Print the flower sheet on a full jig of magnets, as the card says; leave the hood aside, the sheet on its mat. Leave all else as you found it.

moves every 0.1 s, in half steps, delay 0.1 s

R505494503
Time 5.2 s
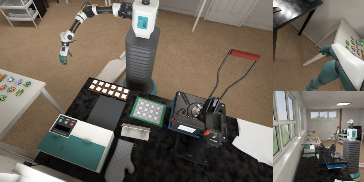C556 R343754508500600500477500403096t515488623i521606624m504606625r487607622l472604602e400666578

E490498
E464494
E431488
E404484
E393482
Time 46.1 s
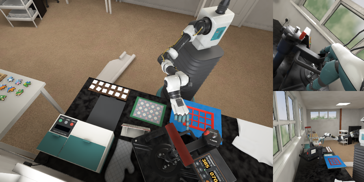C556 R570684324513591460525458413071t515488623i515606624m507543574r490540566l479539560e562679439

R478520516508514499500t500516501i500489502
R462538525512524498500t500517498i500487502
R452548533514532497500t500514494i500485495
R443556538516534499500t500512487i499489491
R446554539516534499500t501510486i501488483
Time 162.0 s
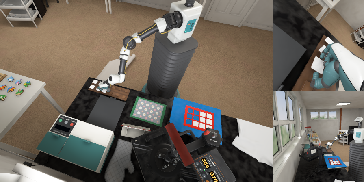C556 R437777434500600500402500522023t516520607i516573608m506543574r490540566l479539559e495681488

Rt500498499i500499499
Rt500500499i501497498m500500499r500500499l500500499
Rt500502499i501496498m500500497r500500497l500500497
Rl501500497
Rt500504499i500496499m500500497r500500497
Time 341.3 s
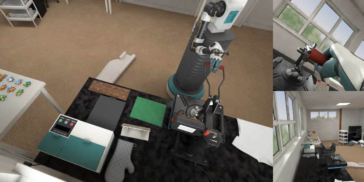C556 R652689424478565427480424438000t517547621i520555627m506546623r489544619l473588610e660724538

hold
hold
hold
hold
hold
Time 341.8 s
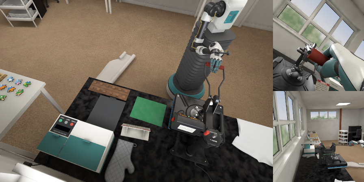C556 R652689424478565427480424438000t517547621i520555627m506546623r489544619l473588610e660724538

hold
hold
hold
hold
hold
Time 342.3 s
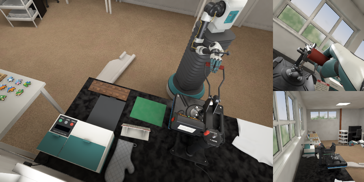C556 R652689424478565427480424438000t517547621i520555627m506546623r489544619l473588610e660724538

hold
hold
hold
hold
hold
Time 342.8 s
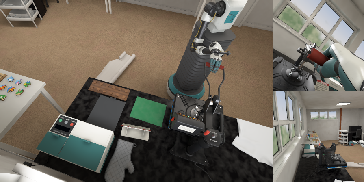C556 R652689424478565427480424438000t517547621i520555627m506546623r489544619l473588610e660724538

hold
hold
hold
hold
hold
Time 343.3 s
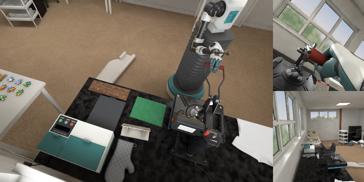C556 R652689424478565427480424438000t517547621i520555627m506546623r489544619l473588610e660724538

hold
hold
hold
hold
hold
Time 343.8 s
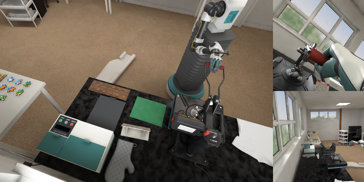C556 R652689424478565427480424438000t517547621i520555627m506546623r489544619l473588610e660724538

hold
hold
hold
hold
hold
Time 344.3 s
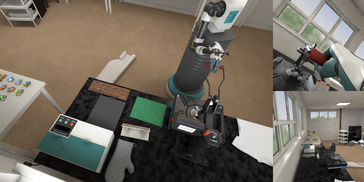C556 R652689424478565427480424438000t517547621i520555627m506546623r489544619l473588610e660724538

hold
hold
hold
hold
hold
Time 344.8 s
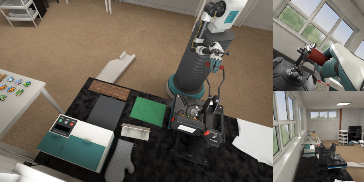C556 R652689424478565427480424438000t517547621i520555627m506546623r489544619l473588610e660724538

hold
hold
hold
hold
hold
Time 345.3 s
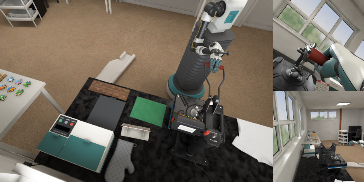C556 R652689424478565427480424438000t517547621i520555627m506546623r489544619l473588610e660724538

hold
hold
hold
hold
hold
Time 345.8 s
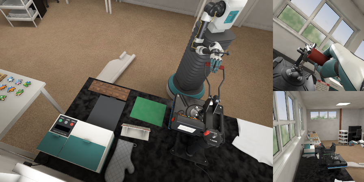C556 R652689424478565427480424438000t517547621i520555627m506546623r489544619l473588610e660724538

hold
hold
hold
hold
hold
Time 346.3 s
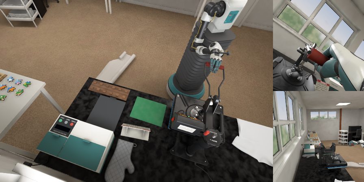C556 R652689424478565427480424438000t517547621i520555627m506546623r489544619l473588610e660724538

hold
hold
hold
hold
hold
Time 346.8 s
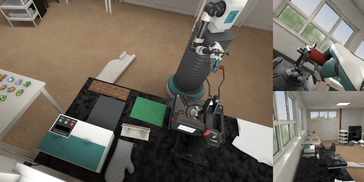C556 R652689424478565427480424438000t517547621i520555627m506546623r489544619l473588610e660724538

hold
hold
hold
hold
hold
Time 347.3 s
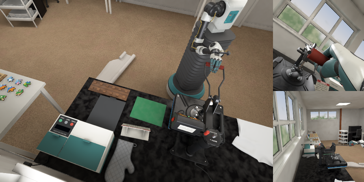C556 R652689424478565427480424438000t517547621i520555627m506546623r489544619l473588610e660724538

hold
hold
hold
hold
hold
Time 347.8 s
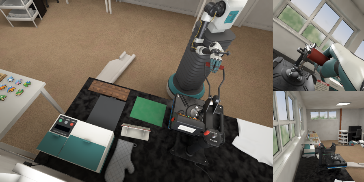C556 R652689424478565427480424438000t517547621i520555627m506546623r489544619l473588610e660724538

hold
hold
hold
hold
hold
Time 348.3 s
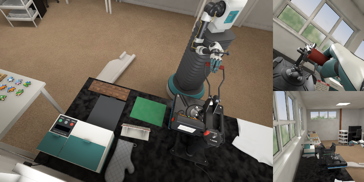C556 R652689424478565427480424438000t517547621i520555627m506546623r489544619l473588610e660724538

hold
hold
hold
hold
hold
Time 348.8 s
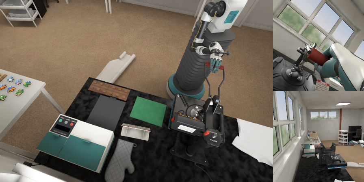C556 R652689424478565427480424438000t517547621i520555627m506546623r489544619l473588610e660724538

hold
hold
hold
hold
hold
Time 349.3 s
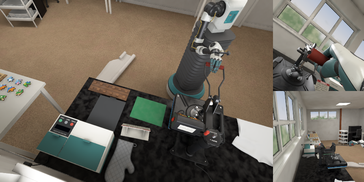C556 R652689424478565427480424438000t517547621i520555627m506546623r489544619l473588610e660724538

hold
hold
hold
hold
hold
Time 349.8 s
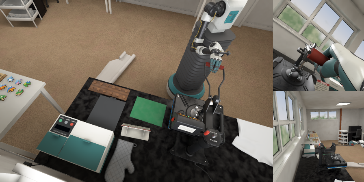C556 R652689424478565427480424438000t517547621i520555627m506546623r489544619l473588610e660724538

hold
hold
hold
hold
hold
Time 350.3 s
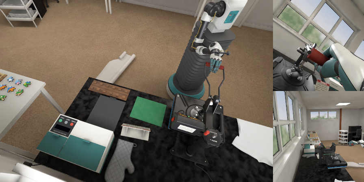C556 R652689424478565427480424438000t517547621i520555627m506546623r489544619l473588610e660724538

hold
hold
hold
hold
hold
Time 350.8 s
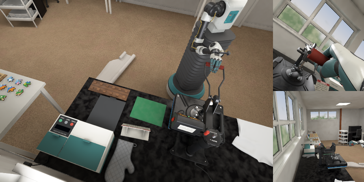C556 R652689424478565427480424438000t517547621i520555627m506546623r489544619l473588610e660724538

hold
hold
hold
hold
hold
